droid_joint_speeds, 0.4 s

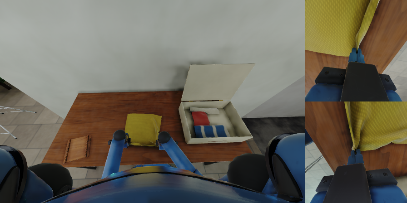R joints -33 -17 112 -1 -93 -57, 300 -78 32, 5 0 -100, 100 -1 5, 4. L joints -7 -19 114 0 -92 -84, 323 189 29, 5 0 -100, -100 0 -5, 4. Torso joints 756. Base. Camera 103 -3 873, 60 -2 -80, -4 -100 0

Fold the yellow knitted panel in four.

[0.00, 0.01, -0.05, 0.02, 0.01, 0.00, 0.98, 0.00, 0.01, -0.05, 0.00, 0.01, 0.00, 1.00, 0.000, 0.000, 0.000, 0.000]
